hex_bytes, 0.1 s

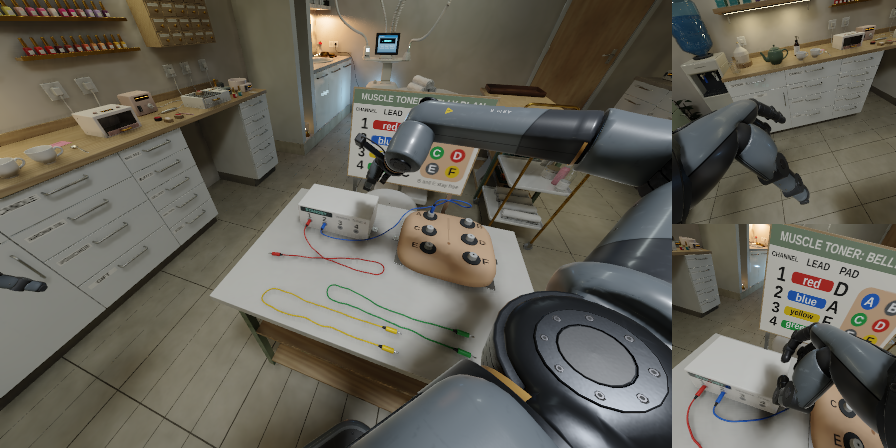R 91 340 553, -38 90 22, 40 -6 92, 9, tips 17 29 107, 26 65 108, 6 44 75, -13 41 67. L -565 328 223, 6 88 48, 97 6 -22, 71, tips 17 13 122, 29 -105 124, 6 -44 75, -13 -40 67. Base. Head -27 42. Camera 593, 0 67 74, 100 0 0

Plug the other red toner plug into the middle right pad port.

8127FC7F8800800800E7180080080080080080080080080080080080080080080080080080042A800800800800800800800800800800800800800800800800800
